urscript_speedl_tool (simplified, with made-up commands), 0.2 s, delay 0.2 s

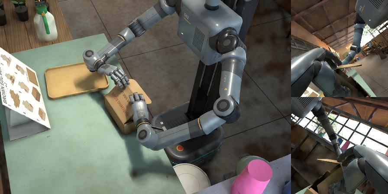R -65 1158 1055, 57 67 -48, 47 -74 -48, 64, tips 17 6 124, 27 86 124, 6 85 124, -16 80 121. L 21 1156 927, -15 65 75, 20 76 -62, 65, tips 17 -6 124, 27 -87 125, 6 -88 124, -16 -87 121. Base. Camera 2080, 3 76 64, 100 -4 0

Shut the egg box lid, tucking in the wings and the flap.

right: speedl(in_tool([0.000, 0.000, 0.000, 0.00, 0.00, 0.00]), a=5)
right: rq_move(95)
right: set_thumb([0.000, 0.000, 0.000])
right: set_index([0.000, 0.000, 0.000])
right: set_middle([0.000, 0.000, 0.000])
right: set_ring([0.000, 0.000, 0.000])
left: speedl(in_tool([-0.045, -0.006, -0.005, -0.22, -0.21, -0.24]), a=5)
left: rq_move(40)
left: set_thumb([0.000, 0.055, 0.000])
left: set_index([0.006, -0.044, 0.000])
left: set_middle([0.000, -0.050, 0.000])
left: set_ring([-0.006, -0.043, 0.000])
set_base([0.000, 0.000, 0.00])
